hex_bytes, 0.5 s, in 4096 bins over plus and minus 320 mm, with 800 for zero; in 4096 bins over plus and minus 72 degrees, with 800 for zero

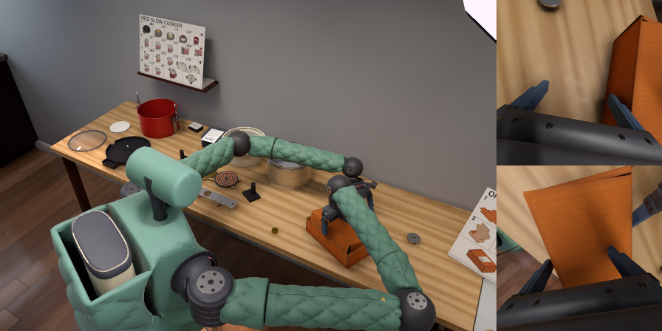R 314 1186 1126, 5 100 4, 84 -6 54, 102. L 449 1248 1245, 21 86 -46, -83 -9 -54, 110. Base. Camera 1289, -1 62 79, 100 2 0

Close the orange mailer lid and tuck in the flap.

7FC7BD8398987FC8040367DF7DC73A8057F2802000800800800
